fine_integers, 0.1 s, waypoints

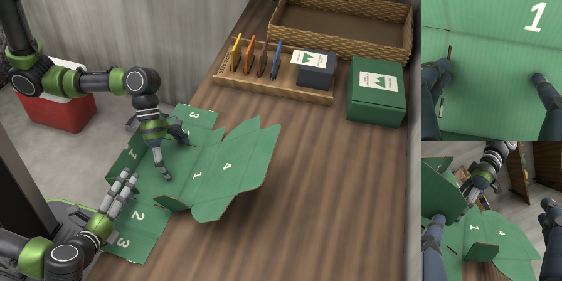R 442 0 926, 16 97 17, 28 -21 94, 126, tips 0 -76 145, 12 74 146, -12 74 147. L 478 185 840, 43 7 -90, 7 -100 -4, 115, tips 0 66 145, 12 -65 147, -12 -66 146. Base. Camera 810 -442 1687, -23 63 -74, 94 33 0
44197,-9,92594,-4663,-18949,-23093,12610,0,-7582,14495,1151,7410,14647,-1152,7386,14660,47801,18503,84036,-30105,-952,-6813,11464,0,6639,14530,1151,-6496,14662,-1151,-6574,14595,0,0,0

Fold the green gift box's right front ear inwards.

43136,4262,92367,-3729,-18648,-22778,12467,0,-7468,14540,1152,7388,14657,-1152,7358,14675,47538,18572,83164,-29896,-742,-6613,9965,0,6158,14671,1152,-6500,14665,-1152,-6243,14675,7,0,1
